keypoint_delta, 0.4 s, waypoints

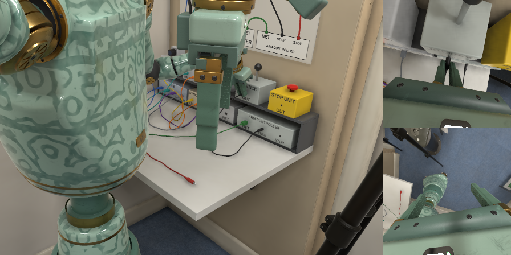R 34 160 373, 0 100 0, -21 0 -98, 110. L 210 438 1255, 36 87 33, 68 0 -73, 11. Base. Camera 611, 2 43 90, 100 -4 0

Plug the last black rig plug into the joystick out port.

R501500501500500500500500500 L509501510494498509509498493 B500500500
